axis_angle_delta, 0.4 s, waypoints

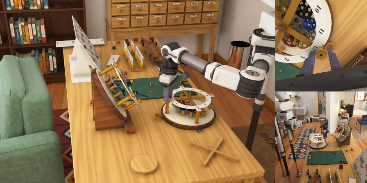R 674 12 110, -1 1 -100, 59 80 0, 33. Base. Camera 1021 1296 848, -14 -87 -48, -99 15 2

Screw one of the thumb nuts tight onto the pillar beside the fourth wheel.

position: 0.0 0.0 0.0; rotation: -0.01 -0.01 1.00 16.6
base: 0.0 0.0 0.0
